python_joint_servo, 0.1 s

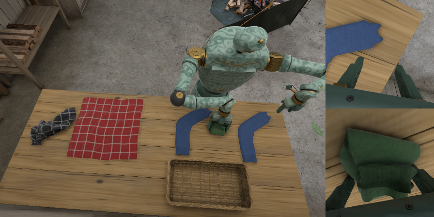R joints 105 23 -97 121 97 -114 146, 506 -64 795, 42 -7 -90, 17 99 0, 101. L joints 134 74 -97 131 149 -122 109, 414 310 922, 1 0 -100, -16 99 0, 60. Torso joints 158. Base. Camera 982 -398 1900, -48 -2 -88, -7 100 1
right.servo_j([1.829, 0.403, -1.684, 2.112, 1.689, -1.984, 2.547])
right.gripper.move(0.101)
left.servo_j([2.331, 1.293, -1.691, 2.284, 2.595, -2.132, 1.904])
left.gripper.move(0.060)
torso.move(0.158)
base.move(0.000, 0.000, 0.000)

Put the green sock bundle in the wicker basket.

right.servo_j([1.828, 0.403, -1.685, 2.111, 1.689, -1.983, 2.546])
right.gripper.move(0.093)
